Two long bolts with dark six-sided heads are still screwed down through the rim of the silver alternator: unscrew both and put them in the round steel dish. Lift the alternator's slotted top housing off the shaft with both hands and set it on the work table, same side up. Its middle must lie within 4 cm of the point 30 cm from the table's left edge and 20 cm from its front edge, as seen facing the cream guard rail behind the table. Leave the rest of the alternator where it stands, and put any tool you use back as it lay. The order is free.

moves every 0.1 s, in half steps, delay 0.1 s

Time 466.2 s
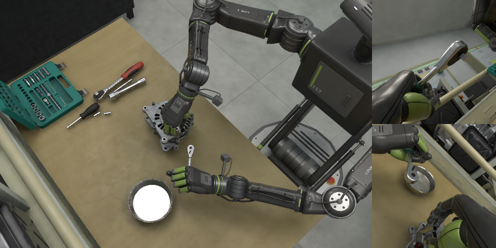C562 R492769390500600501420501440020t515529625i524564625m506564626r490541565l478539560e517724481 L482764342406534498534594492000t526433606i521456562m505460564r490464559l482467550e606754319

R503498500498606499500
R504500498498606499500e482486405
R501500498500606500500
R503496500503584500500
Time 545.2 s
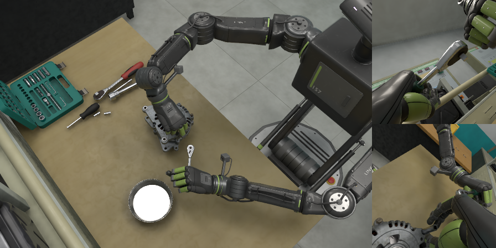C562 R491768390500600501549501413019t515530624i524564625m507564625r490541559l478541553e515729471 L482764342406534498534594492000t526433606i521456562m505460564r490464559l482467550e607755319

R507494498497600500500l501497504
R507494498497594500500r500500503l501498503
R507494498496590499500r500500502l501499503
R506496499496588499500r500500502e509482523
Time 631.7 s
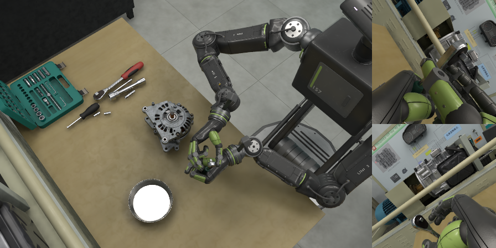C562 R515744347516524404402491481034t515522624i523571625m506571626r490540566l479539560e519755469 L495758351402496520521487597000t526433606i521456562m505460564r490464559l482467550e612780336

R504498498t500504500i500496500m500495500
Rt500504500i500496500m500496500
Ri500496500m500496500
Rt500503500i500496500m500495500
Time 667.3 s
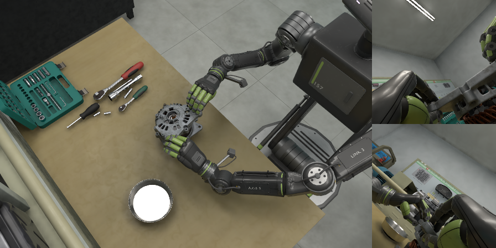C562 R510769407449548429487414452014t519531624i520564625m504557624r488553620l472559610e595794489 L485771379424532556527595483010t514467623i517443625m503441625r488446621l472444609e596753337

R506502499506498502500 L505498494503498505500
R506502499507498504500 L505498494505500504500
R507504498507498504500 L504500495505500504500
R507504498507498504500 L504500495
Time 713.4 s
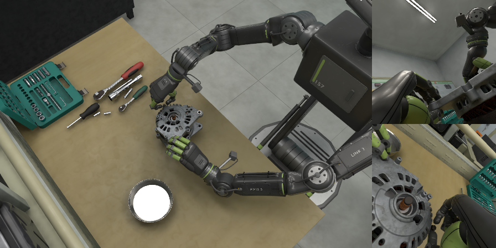C562 R479780420500600502412501452006t518532606i518562608m506543574r490540566l478539559e537767487 L487773377424531557526595484009t516466623i524443625m505442624r488446621l472444609e597754338

hold
R503498500
hold
Ri500500499
Rt500505499i500494499
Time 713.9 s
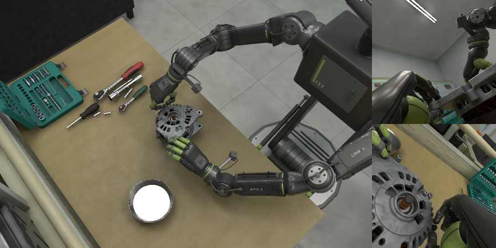C562 R479781420500600502412501453006t517532607i518562608m506543574r490540566l478539560e537767487 L487773377424531557526595484009t516466623i524443625m505442624r488446621l472444609e597754338

hold
Rt500504500 Li496520491
Rt500498500i500500499
Rt501505496i501494496m500500498r500500498l501500498
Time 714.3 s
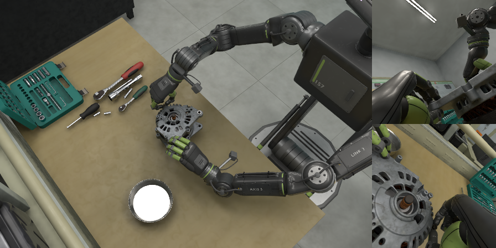C562 R479781420500600502412501453001t517535607i518558608m506543574r490540566l478539560e537767487 L487773378424531557526595484009t516466623i521443625m505442624r488446621l472444609e597754338

Rt502512492i503488492m500500497r500500497
Rt502517490i503484490m500500497r500500497l501501497
Rt503514492i502486491m500500497r500500497
Rt502511495i499489495m500500497r500500497l501500497
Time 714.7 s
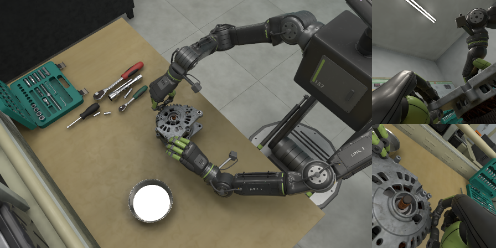C562 R479780420499600502412500453000t517540603i520554605m506543571r490540563l479540557e537767487 L487773378424531557526595483009t516466623i521443625m505441625r488446621l472444609e597754338

Rt502507497i500492497m500500497r500500497l500500498
Rt502504498i501495498m500500497r500500497l500500498
Rt502501499i501498499m500501498r500501498
Rt501498501i500500501m500501500r500501500l500501500
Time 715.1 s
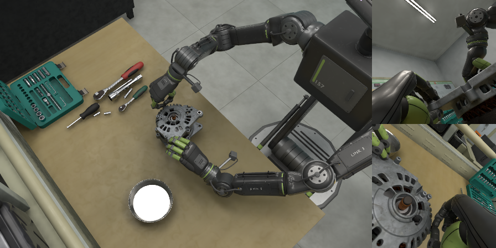C562 R479780420499600501412500453000t517539604i520553606m506544567r490540560l479540554e537767487 L487773378424531557526595483009t516466623i521443625m505441625r488446621l472444609e597754338

hold
Rm500500502r500500502l500500501
R506502499501498498500m500499502l500499502
R504502498501484498500
R504500498502470501500m500500501r500500501
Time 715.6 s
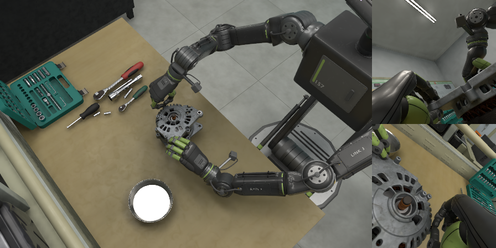C562 R479780420500600501413500451000t517539604i519553606m506543569r490541561l478540556e537766488 L487773378424531557526595483009t516466623i521443625m505441625r488446621l472444609e597754338

R504500498502464501500m500500501
R505500497501462498500t501501500i500498500
R504500498501462498500
R504500498501462498500
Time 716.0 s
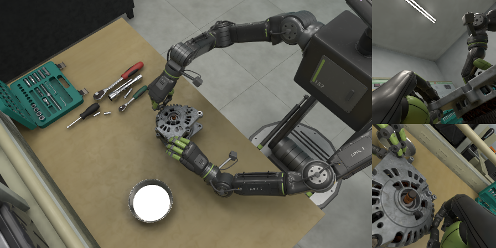C562 R479780419499600502428501430000t517539604i519553606m507543570r490541562l478539557e536764490 L487773378424531557526595483009t515466623i521443625m505441625r488446621l472444609e597754338

R506500499500462500500
R506500499500464500500
R506500499500476500500
R507500498
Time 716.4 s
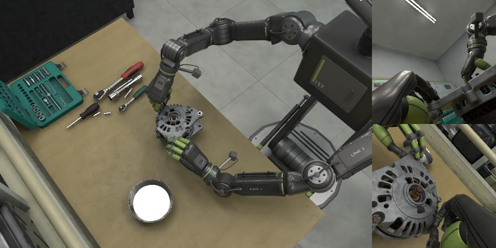C562 R478780419499600501449500414000t518539605i519553606m507543570r490541562l478539557e535762491 L486773378424531557526595484009t515466623i521443625m505441625r488446621l472444609e597754338

R507500498
hold
R507500498503498500500
R507500498503494500500
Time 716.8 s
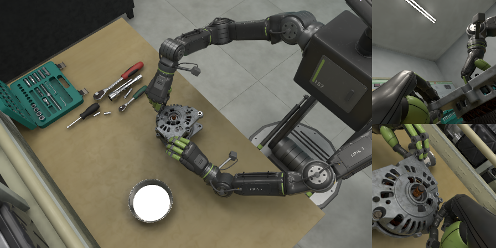C562 R478780419499600501450500413000t518539605i519553607m507543570r490541562l478539557e535762491 L487773378424531557526595484009t515466623i521443625m505441625r488446621l472444609e597754338

R507498498501488498500
R507496498501486498500
R507494498501488498500
R508492496502492501500
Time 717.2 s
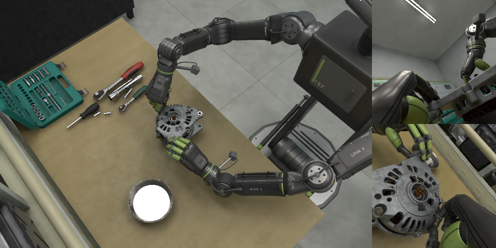C562 R478780419500600501456501410000t518539605i519553607m507543570r490541562l478539557e534761490 L487773378424531557526595483010t515466623i521443625m505441625r488446621l472444609e597754338

R507492498502494501500 Lt503468486i499518492m500510495
hold
hold
hold
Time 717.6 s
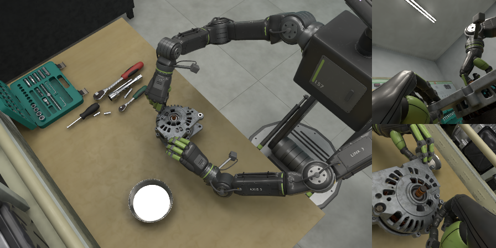C562 R478779419499600502459501409000t518539605i519553607m507543570r490541562l478539557e534761490 L487773378424531557526595483010t514468624i521444625m504442624r488446621l472444609e597754338

R506496499495498496500
R506496502491498492500
R505496504489498491500
R503496503488500493500
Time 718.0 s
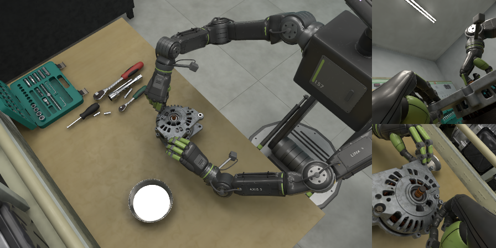C562 R478779419503600497459498409000t518539605i519553607m507543570r490541562l478539557e534761490 L487773378424531557526595483010t514468624i521444625m504442624r488446621l472444609e597754338

R503498503489500494500
R503498503492500494500
Rt500502499 Lt504468484i499517492
hold
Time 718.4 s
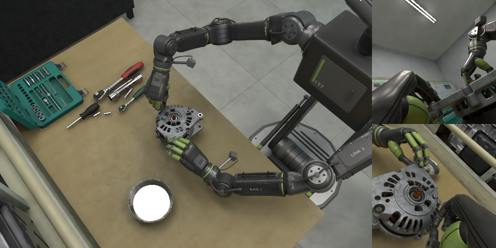C562 R478779419507599490459494409000t518539605i519553607m507543570r490541562l478539557e535762490 L487773378424531557526595483010t514468624i520444625m504442624r488446621l472444609e597754338

hold
R504498501
R506500499
R506502499
R506504499
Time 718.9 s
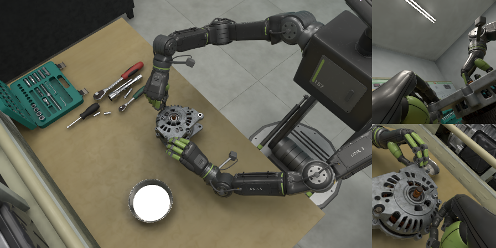C562 R478779419507599490459494409000t518539605i519554607m507543570r490541562l478539557e535762490 L487773378424531557526595483010t514468623i518444624m504442624r488446621l472444609e597754338

hold
hold
hold
Rt500501499
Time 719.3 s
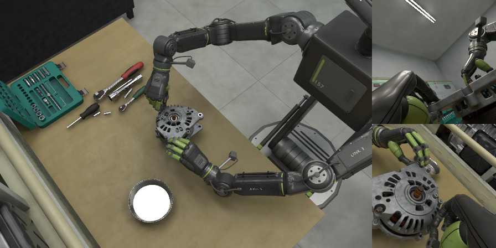C562 R479780419507599490459494409000t518539605i519554607m507543570r490541562l478539557e535763490 L487773378424531557526595483010t514468623i518444624m504442624r488446621l472444609e597754338

Rt500499500i500500499m500500501r500500501l501500501
Rt499494502i499506501m500500502r500500502l501500502
Rt499491502i499509501m500500502l500500502
Rt499490502i498509501m500500502r500500502l500500502
Rt499490503i499507501m500500502r500500502
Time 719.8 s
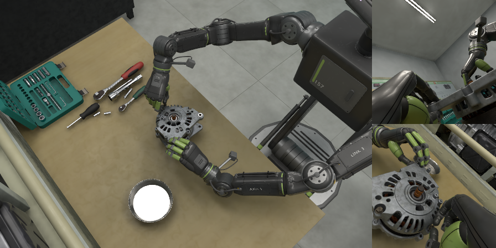C562 R479780419507599490459494409004t518533606i518561607m507543572r491541564l479539559e536763491 L487773378424531557526595483010t514468623i518444624m504442624r488446621l472444609e597754338

R503496500t500496501i499505501
Rt500500499
hold
Rt500501499i500501500
R503494500
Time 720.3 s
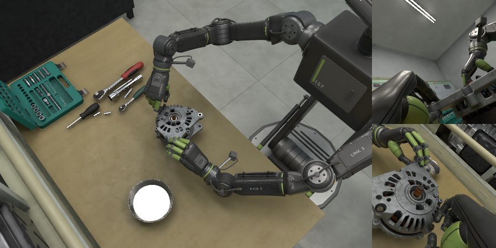C562 R479780420508599490459494409009t517530606i517566608m507543574r491541566l479539559e535763491 L487773378424531557526595483010t514468623i518444624m504442624r488446621l472444609e597754338

R503490500i500500499
R503488500i500499500
R503486500i500498500
R502484501
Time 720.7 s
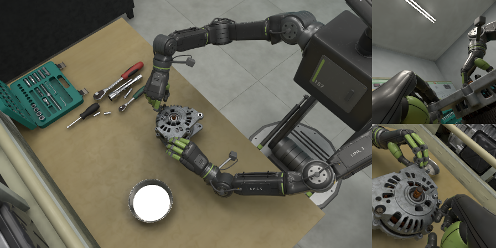C562 R479778420508599490459494409009t517530606i517565608m507543574r491541566l479539559e535762490 L487773378424531557526595483010t514468623i518444624m504442624r488446621l472444609e597754338

R502486501
Ri500499500
Lt505467485m500508496
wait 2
L504490495505498497500
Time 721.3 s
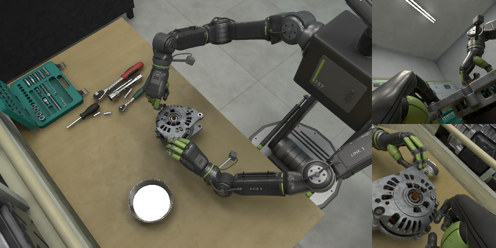C562 R478777420507599490459494409008t517530606i518564608m507543574r491541566l479539559e534761490 L487773378424531557526595483010t514468623i518444624m503442624r488446621l472444609e597754338

L504490495509498495500
L504490495511500493500
L502488494512500492500
L502488494511500493500
